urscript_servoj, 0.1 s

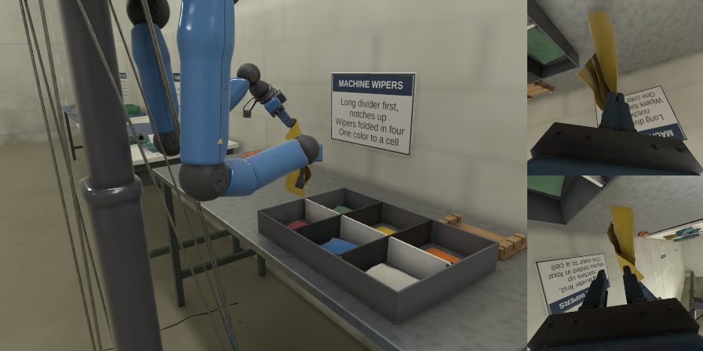R joints -15 -16 111 58 -43 -62, 459 18 224, 59 75 -30, -79 61 -1, 30. L joints -7 -3 133 -5 -88 -23, 512 182 304, 67 0 -74, 35 88 31, 2. Torso joints 815. Base. Camera -247 -909 512, 49 82 -29, 85 -52 -5
servoj([-0.2583, -0.2745, 1.9328, 1.0065, -0.7515, -1.0885]) # right
rq_move(174) # right
servoj([-0.1203, -0.0556, 2.3208, -0.0816, -1.5350, -0.3944]) # left
rq_move(248) # left
set_torso([0.815])
set_base([0.000, 0.000, 0.0000])

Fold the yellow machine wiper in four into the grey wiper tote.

servoj([-0.4108, -0.3274, 1.9691, 0.8784, -0.5014, -0.9239]) # right
servoj([-0.1205, -0.0553, 2.3204, -0.0816, -1.5347, -0.3930]) # left
rq_move(253) # left
set_base([0.000, 0.000, 0.0001])
